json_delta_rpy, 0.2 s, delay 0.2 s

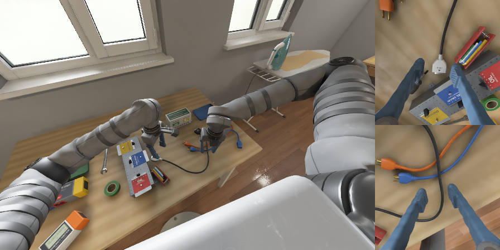R 374 -235 65, 9 0 -100, -31 -95 -3, 41. L 436 -2 93, 1 0 -100, -78 63 -1, 52. Camera 94 -26 625, 63 -22 -75, -33 -94 0

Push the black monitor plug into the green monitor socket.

{"right": {"position": {"x": 28.0, "y": -5.5, "z": -1.2}, "rotation": {"roll": -0.6, "pitch": -3.9, "yaw": 7.1}, "grip": 0.42}, "left": {"position": {"x": -6.8, "y": 12.8, "z": 21.8}, "rotation": {"roll": 0.3, "pitch": 0.0, "yaw": 0.0}, "grip": 0.49}}
